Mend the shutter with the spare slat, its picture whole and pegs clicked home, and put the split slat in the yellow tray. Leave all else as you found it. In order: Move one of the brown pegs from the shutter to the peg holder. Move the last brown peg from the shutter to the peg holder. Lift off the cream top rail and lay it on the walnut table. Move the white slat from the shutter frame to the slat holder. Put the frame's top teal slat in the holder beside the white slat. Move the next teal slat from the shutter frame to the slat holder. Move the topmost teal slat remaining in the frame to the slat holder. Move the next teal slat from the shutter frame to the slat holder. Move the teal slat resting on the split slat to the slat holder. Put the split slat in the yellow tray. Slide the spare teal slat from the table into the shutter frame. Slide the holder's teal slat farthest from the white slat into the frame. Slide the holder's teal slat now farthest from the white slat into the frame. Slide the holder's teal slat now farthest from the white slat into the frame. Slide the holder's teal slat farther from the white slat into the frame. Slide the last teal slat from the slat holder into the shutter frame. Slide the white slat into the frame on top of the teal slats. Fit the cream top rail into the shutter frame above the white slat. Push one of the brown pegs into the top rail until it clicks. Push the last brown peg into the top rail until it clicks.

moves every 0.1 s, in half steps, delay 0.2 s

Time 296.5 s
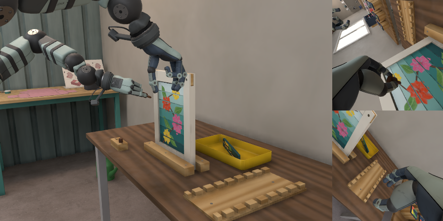C512 R499524420500600500587500550040t513513604i520565606m505566605r492534555e437481355 L480539500577537553441508580004t513471604i514446605m505462553r492464547e375491536

L554460426527510473500e559504444
L562464439525510476500
L566468457520508480500t502488496r500499500
L558480485512504487500
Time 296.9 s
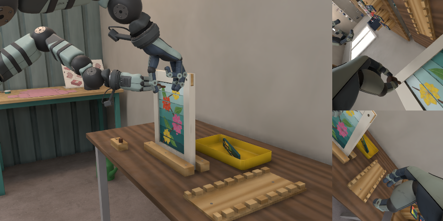C512 R499524420500600500587500550040t513513604i520565606m505566605r492534555e437481355 L492530483585511552448502585004t513471604i514446605m505462553r492464547e388490524

L542490506505502494500
L521496513
hold
hold
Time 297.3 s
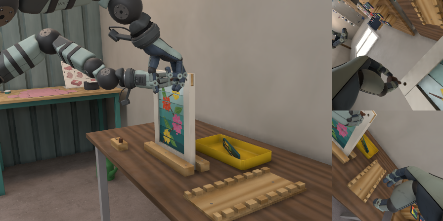C512 R499524420500600500587500550040t513513604i520565606m505566605r492534555e437481355 L504526481587500550450500587004t513471604i514447605m505462553r492463546e395493515

hold
hold
hold
L498500503
